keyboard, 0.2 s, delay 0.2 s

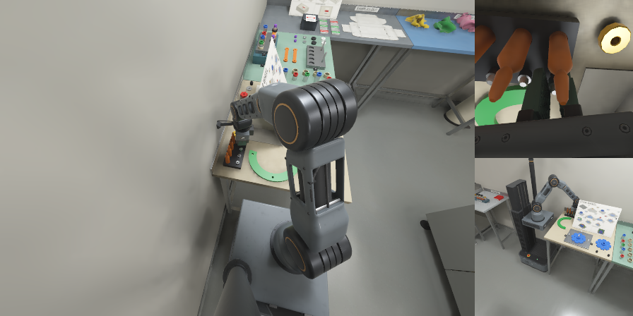R 19 597 432, 1 100 0, -4 0 100, 14. Base. Head 12 60. Camera 641, 0 87 50, 100 0 0

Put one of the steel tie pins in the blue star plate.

> d32 r24 s18 e2 l3 x13
